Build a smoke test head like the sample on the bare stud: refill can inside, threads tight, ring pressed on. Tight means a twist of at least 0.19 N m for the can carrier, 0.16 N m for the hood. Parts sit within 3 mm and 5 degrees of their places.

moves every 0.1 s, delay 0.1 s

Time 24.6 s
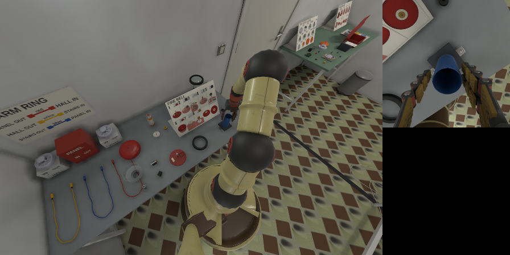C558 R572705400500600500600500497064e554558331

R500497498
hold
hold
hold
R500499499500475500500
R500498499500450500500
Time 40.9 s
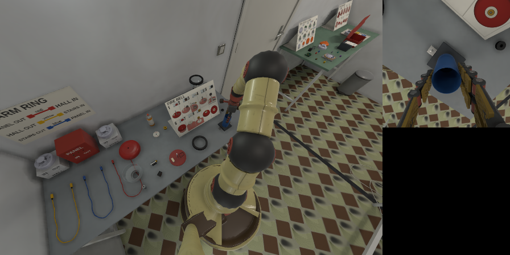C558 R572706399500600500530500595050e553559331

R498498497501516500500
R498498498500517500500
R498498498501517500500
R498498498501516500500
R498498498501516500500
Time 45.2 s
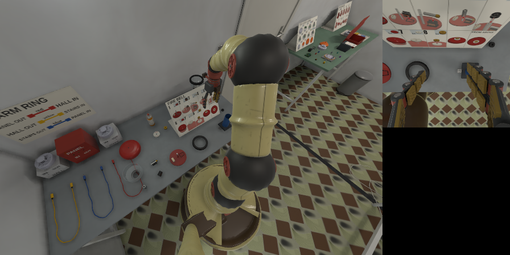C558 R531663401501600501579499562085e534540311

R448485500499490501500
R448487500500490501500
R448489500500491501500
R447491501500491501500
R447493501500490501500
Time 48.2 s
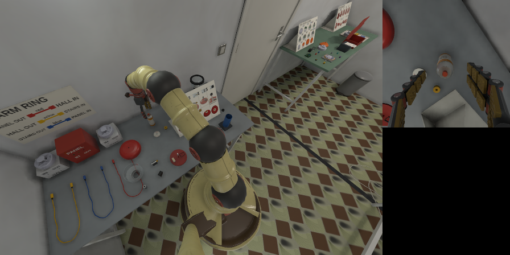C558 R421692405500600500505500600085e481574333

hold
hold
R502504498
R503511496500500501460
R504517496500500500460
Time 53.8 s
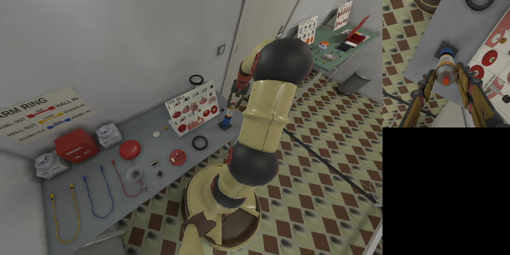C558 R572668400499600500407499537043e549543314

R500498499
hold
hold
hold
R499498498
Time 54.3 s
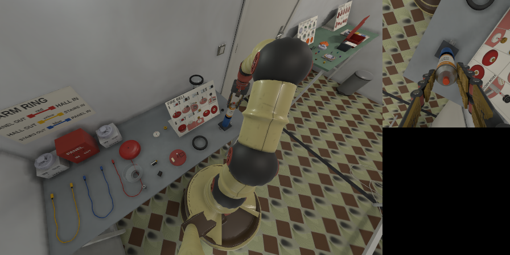C558 R573668400499600500407499537043e550544314

hold
hold
R499498499
hold
R499500499
R499503498
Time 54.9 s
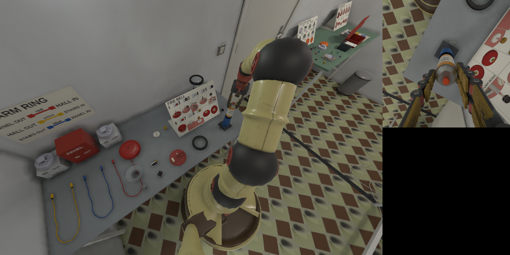C558 R572669400499600500407499537043e550544314

R499507498
R499510498
R499516498
R499524498
R500530498
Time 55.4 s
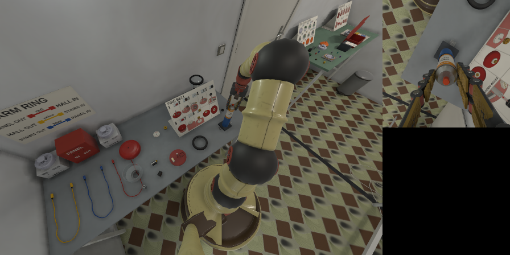C558 R572674400499600500407499537043e550546317

R500532499
R499530498
R499523498
R499516498
R500510498
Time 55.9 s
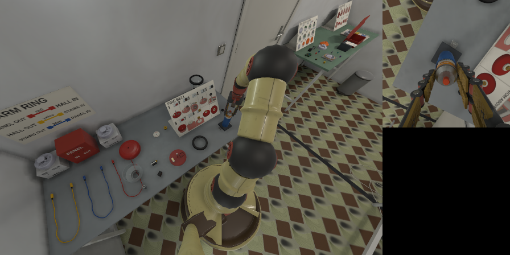C558 R572691400499600500407500537043e552552324

R500505498
hold
hold
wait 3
R499498498
hold
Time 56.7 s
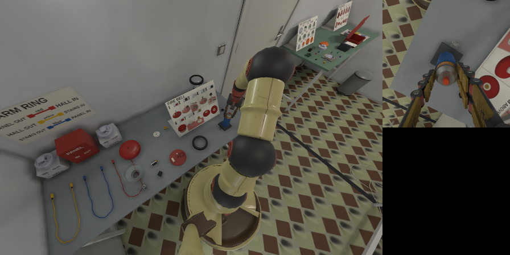C558 R572695400500600500407500537043e553554326

hold
hold
R499498499500500500515
R499498499500500500510
hold
hold
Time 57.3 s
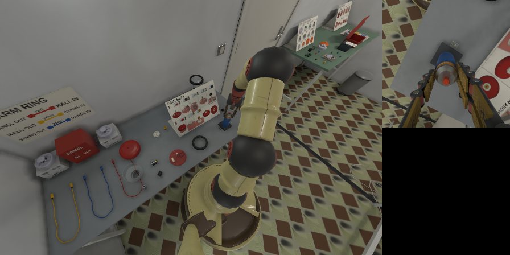C558 R572695400500600500407500537043e553554326

hold
hold
R500493498500499500540
R500482498500499500540
R499475498500498499540
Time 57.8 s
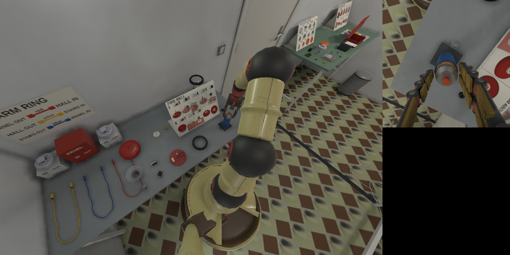C558 R572694400500600500407500536053e552553326

R496475497500496499540
R488480492500494500540
R478485486500493500540
R467490479499491500540
R459493474499490500540
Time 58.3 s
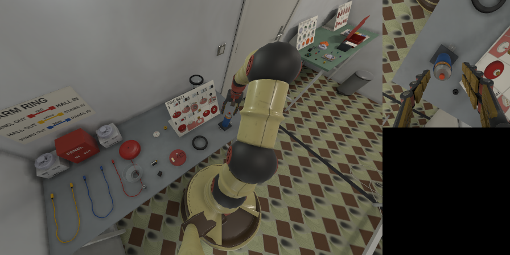C558 R567684397500600500404500528071e548547318

R454496471500489500540
R453498470500488501540
R453499470500488501535
R454501471499488501500
R453501471499488501500
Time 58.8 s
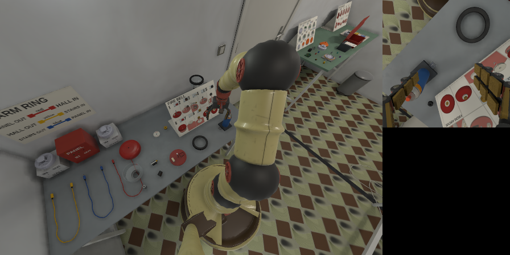C558 R543682382501600500400501507115e539541306

R453502471500488501500
R453502470500488501500
R453503470499488501500
R453504471499488502500
R453504471499488502500
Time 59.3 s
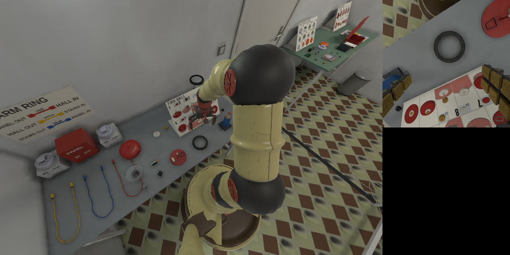C558 R515684366502600500402502482132e529538296

R453504471499488502500
R453504471500488502500
R454505471500488502500
R454506471499488502500
R454506471499488502500
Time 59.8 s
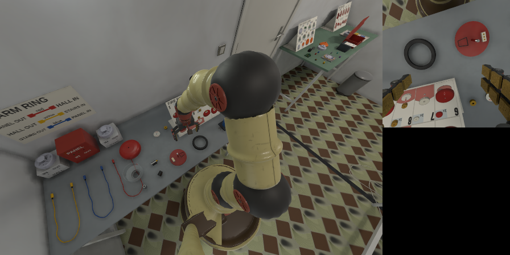C558 R492687352502600501408502462132e523538292

R454506471499488502500
R454506471499488502500
R454506472499488502500
R453507472499488501500
R454507471499488501500
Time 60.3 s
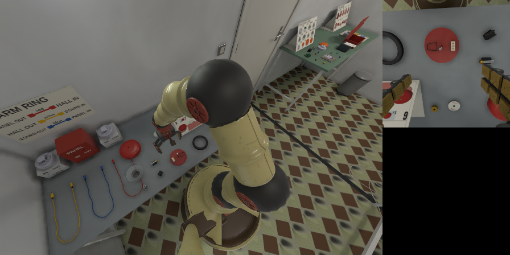C558 R467691337501600501419502442132e512540290

R454507471499488502500
R454507472499488502500
R454508472499488502500
R454509472499488502500
R454510472499489502500
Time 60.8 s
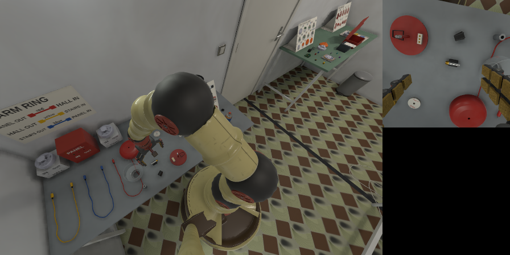C558 R441696321502600501434502425132e497545289

R454510471499489501500
R456511472499488501500
R458512474499488502500
R465513478499490502500
R475513484499493501500
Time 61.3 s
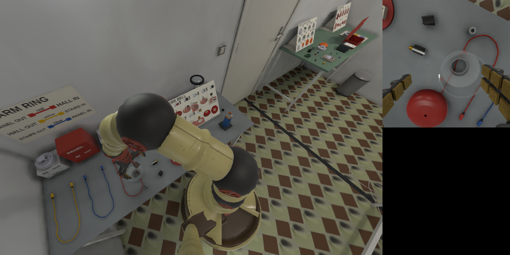C558 R417702307501600501453502412132e481553285

R486509491499496501500
R495503496499498502500
hold
hold
R500499500
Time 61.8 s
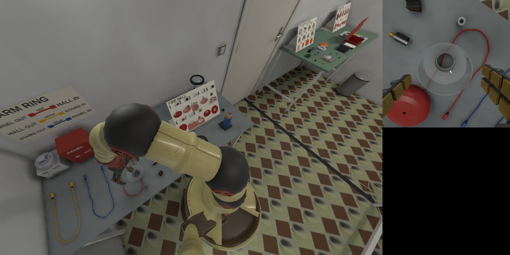C558 R410707302500600500459500409132e475557284

R501500500
R503501500
R506503499
R506504499
R505506499
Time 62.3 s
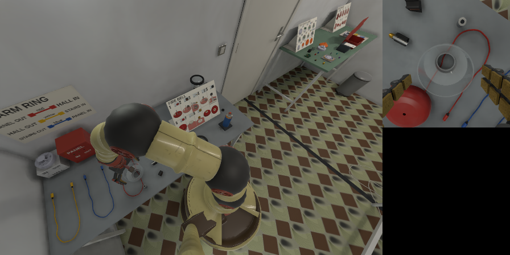C558 R411708302500600500459500409132e475558284

R503508500
R502508500500500500468
R501505500
R501502499
hold
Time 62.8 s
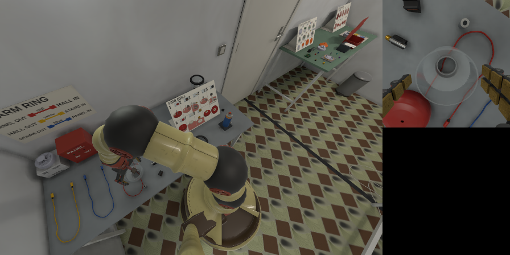C558 R412713302500600500459500409132e473560285

hold
hold
hold
hold
hold
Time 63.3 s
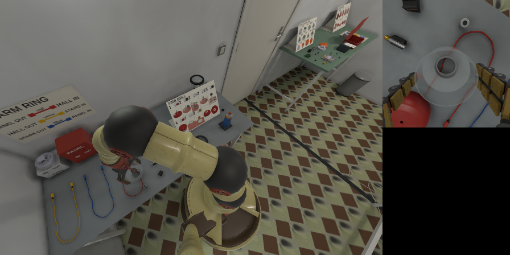C558 R411713302500600500459500409110e473560285

hold
hold
hold
R503498500
hold
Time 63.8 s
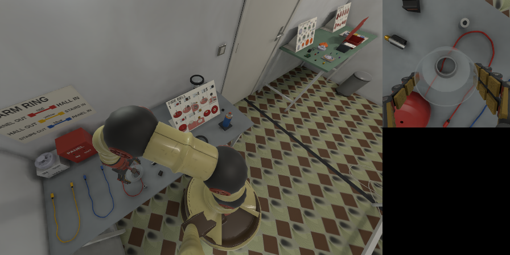C558 R412713302500600500459500409108e473560285

hold
R501498500
hold
R501497500
R502489500500499500500
R504480501500497500500
R512473506500495500500
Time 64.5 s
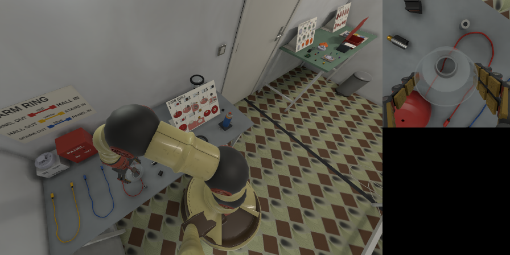C558 R412710302500600500460500408108e474559285

R521472512500493500500
R530472518500491500500
R538474523500489499500
R542476525501489499500
R543478526501489499500
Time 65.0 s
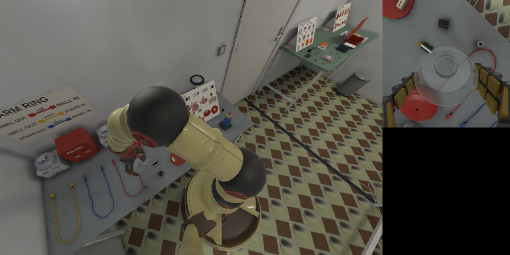C558 R426696311499600499477499403108e488549286

R543480526501489499500
R544482526501489499500
R545483526501489498500
R545483527501489498500
R544484527501489499500
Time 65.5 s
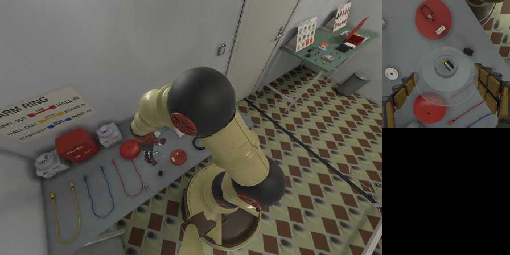C558 R450687325499600500498500400108e507540286

R545484527501489499500
R545485527501489498500
R545486528501489498500
R546487528501489499500
R546486528501489499500
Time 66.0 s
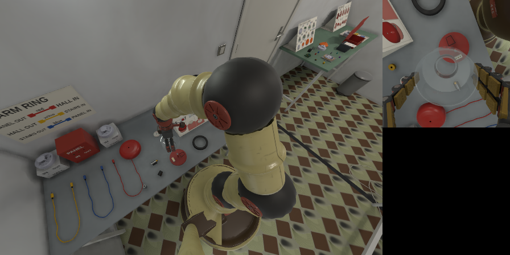C558 R473679340499600500519500402108e520536285

R546487527501489498500
R546487528501488498500
R546488528501488498500
R546489528501489498500
R546489528501489498500
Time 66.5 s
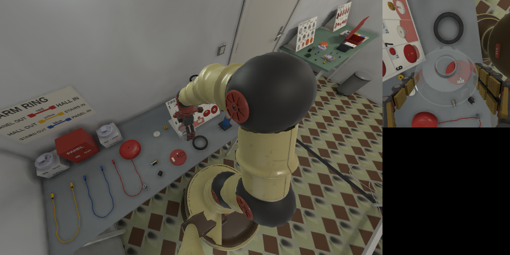C558 R497673355499600500541500409108e529534284

R546489528500489499500
R547490528500489499500
R547490528501489498500
R546491528501489498500
R546491527501489498500
